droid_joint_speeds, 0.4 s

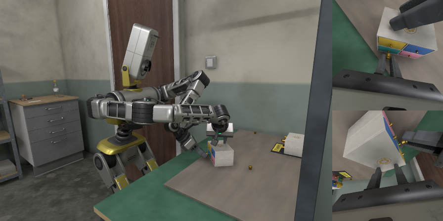R joints 92 2 -99 56 136 -67 108, 477 126 95, -27 59 -76, -91 -42 0, 36. L joints 111 -2 -129 110 75 -86 154, 420 81 28, 52 48 -71, 68 -73 0, 14. Torso joints 298. Base. Camera 844 -687 434, -63 75 -21, 77 64 -3

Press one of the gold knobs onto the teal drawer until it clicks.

[0.00, 0.00, 0.00, 0.00, 0.00, 0.00, 0.00, 0.67, -0.10, 0.09, 0.08, 0.00, -0.11, -0.11, -0.05, 1.00, 0.001, 0.000, 0.000, 0.000]
